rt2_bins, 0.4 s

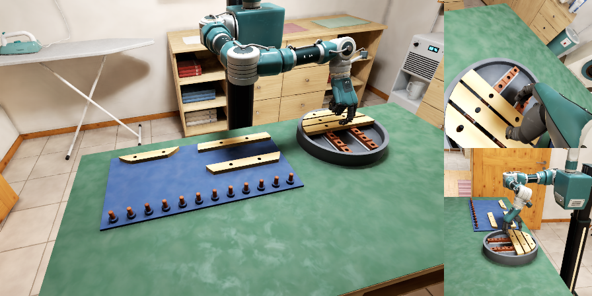R 444 199 108, -29 -3 -96, 95 13 -29, 55, tips 15 12 125, 24 82 126, 6 82 125, -10 40 61, -22 40 55. Base. Camera 1127 -380 586, -78 17 -61, 24 97 -4

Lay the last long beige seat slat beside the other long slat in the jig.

0 120 84 129 131 119 219 106 128 128 128 128 128 128 128 128 128 128 128 130 129 128 129 128 128 128
